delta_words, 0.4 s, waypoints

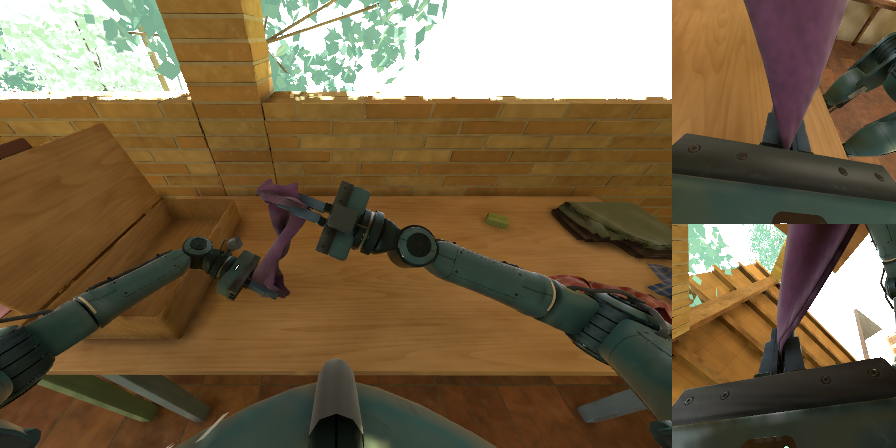R -79 198 295, -93 -25 25, -36 66 -66, 4. L -154 491 322, 87 44 -23, -26 0 -97, 6. Base. Head 0 40. Camera 591, 0 64 77, 100 0 0

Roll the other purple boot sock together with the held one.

R right 1 up 1 tipaway 30 cw 8 tipright 8 close 4 L right 2 up 6 away 3 tipaway 0 open 1 B500500500
